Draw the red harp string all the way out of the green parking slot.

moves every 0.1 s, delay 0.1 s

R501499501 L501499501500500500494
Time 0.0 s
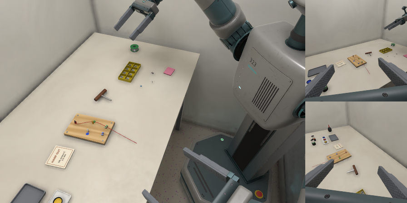C548 R466625464435551443440513579128e512536437 L508621305433528569570492571128e592677254

L498503508499499500500
L493509519498498499489
L486517534497497498500
L480523546496495497490
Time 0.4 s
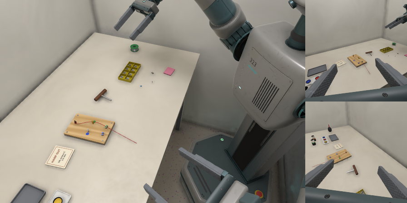C548 R466624464435551443440513579128e512536437 L505624310432530567568493573111e590678256

L477528554496495496500e473513525
R501500500 L476530556495494496490e470514530
L476531555495494496500e468515534
L476532554495494496489
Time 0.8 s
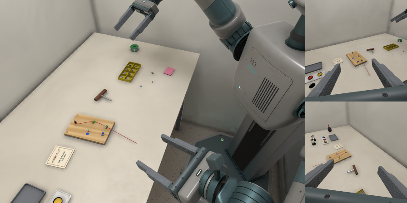C548 R466625464435551443440513579128e512536437 L496635329429537560563494577091e580682266

L475534553496494496500
L475535552495494496490
L474537551495494496500
L473539549495494496489
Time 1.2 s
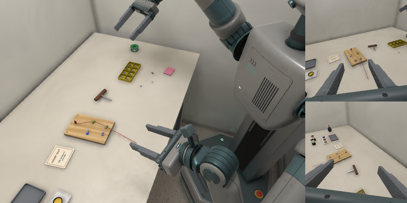C548 R466625464435551443441513579128e512536437 L487647348427544553557495582070e570688279

L473541547495494496500
L473544544495494496490
L472546540495494496500
L471550536495494496495
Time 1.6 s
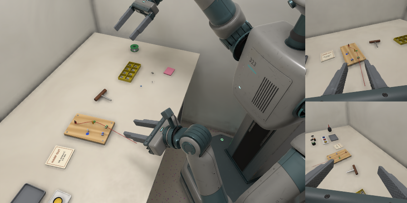C548 R466625464435551443441513579128e512536437 L477662364426550545551498586049e565693295

L473547528496494496500
L478540520496495497500
L486527510e502509518
L494514504e503506510
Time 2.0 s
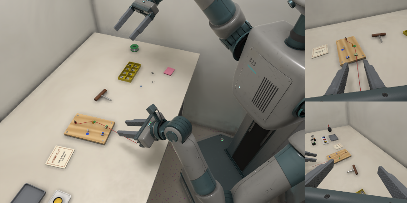C548 R466625464435551443441513579128e512536437 L468677372426555538546500589044e564697305

hold
hold
hold
hold
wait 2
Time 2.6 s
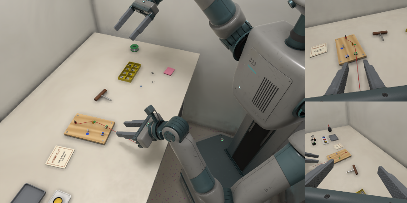C548 R466625464435551443440513579128e512536437 L468678373426555538546500589044e565698306

L502498499
hold
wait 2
L496507501500500500489
L491515504500500500484
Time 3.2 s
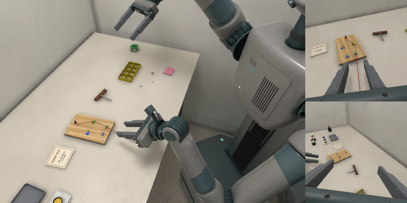C548 R466625464435551443440513579128e512536437 L468678373426555538546500589044e565698306

L488524506
L489527507500500500500
L492524505
L496518503
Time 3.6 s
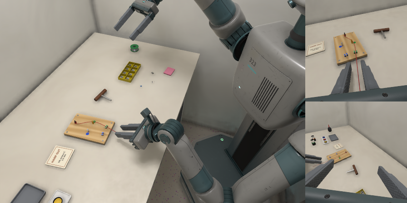C548 R466625464435551443440513579128e512536437 L464686375426556538546500589028e567700308

L499509501
L500503500500500500497
hold
hold
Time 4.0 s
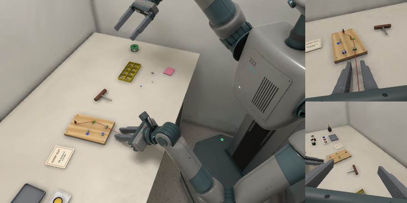C548 R466625464435551443440513579128e512536437 L463690375426556538546500589025e568701308

hold
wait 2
L501499499500500500475
hold
hold
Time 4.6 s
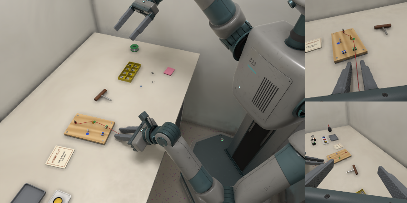C548 R466625464435551443440513579128e512536437 L463690375426556538546500589000e568701308

hold
L501495500
L500489501
L498479501500501501500
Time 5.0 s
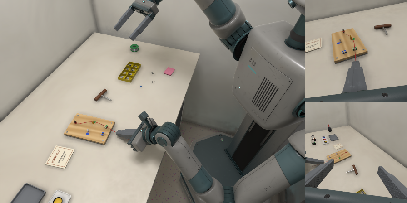C548 R466625464435551443440513579128e512536437 L462689375426556538546500589000e567700308

L496469501500502501500
L493465500
L492466499500502500500
L493475499
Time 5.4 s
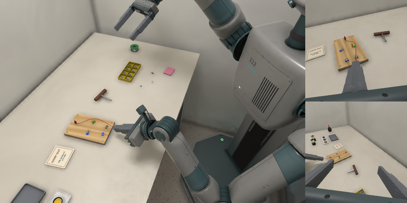C548 R466625464435551443440513579128e512536437 L460678376427556539547500588000e560695308

L496485499
hold
hold
hold
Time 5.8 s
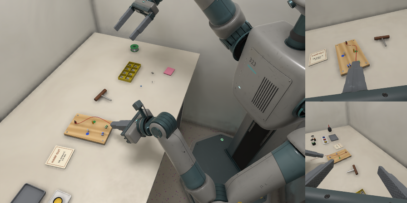C548 R466625464435551443440513579128e512536437 L459675375427556540548500588000e557692307

L498499490501502501500
L495499481501505500500
L492501470500507500500
L490505467500509500500
L490512467500510501500
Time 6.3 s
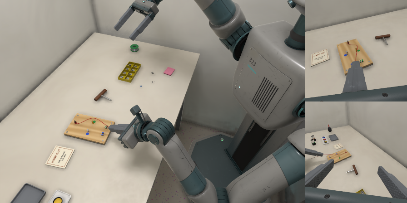C548 R466625464435551443440513579128e512536437 L457675369430556544553500585000e558690299

L491519470501510500500
L494527476500510500500
L497531483500509500500
L499529491500507501500
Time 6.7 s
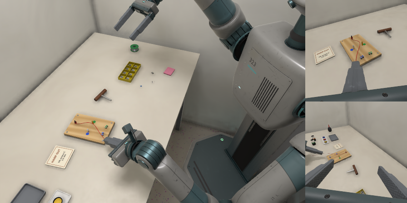C548 R466625464435551443440513579128e512536437 L453683359436556553563500577000e562689291

L501522496501505501500
L501512499
L501505499500501500500
hold
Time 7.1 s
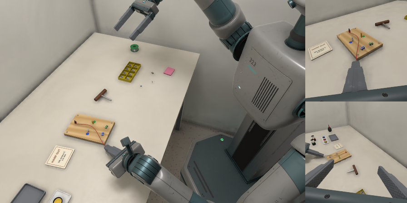C548 R466625464435551443440513579128e512536437 L453690357439555557568500574000e565691290

hold
hold
L501498500500500500523
hold
hold
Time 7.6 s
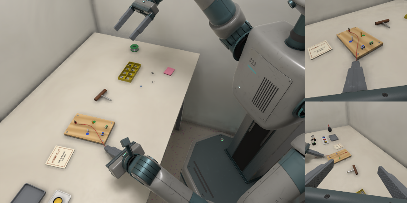C548 R466625464435551443440513579128e512536437 L453690357439555556568500574023e565690290

hold
L503495498500500500517
L505488496e498498499
L509477492500500500534
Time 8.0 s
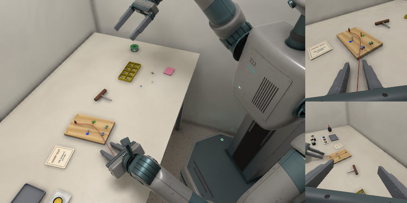C548 R466625464435551443440513579128e512536437 L453690357439555556568500574040e565690289

L514467488
L518460484500500500538
L521458482
L521462482500500500524
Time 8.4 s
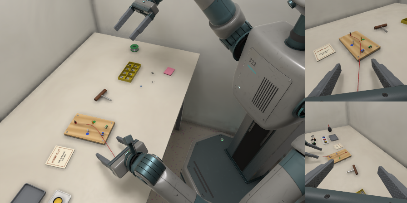C548 R466625464435551443440513579128e512536437 L458679353439555556568500574108e564686284

L519467484
L514478487
L508487493500501500500
L504495497
